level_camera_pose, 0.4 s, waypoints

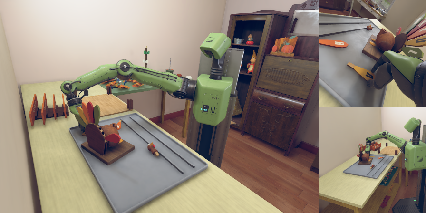R -333 473 793, 0 100 1, 73 0 -68, 15, tips 15 26 124, 15 68 126, 7 44 70, -10 41 62. Base. Camera 495, 2 37 93, 100 -6 0
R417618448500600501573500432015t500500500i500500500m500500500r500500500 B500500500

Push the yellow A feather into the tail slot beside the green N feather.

R417618448500600501573500432000t501509498i501491498m500500499
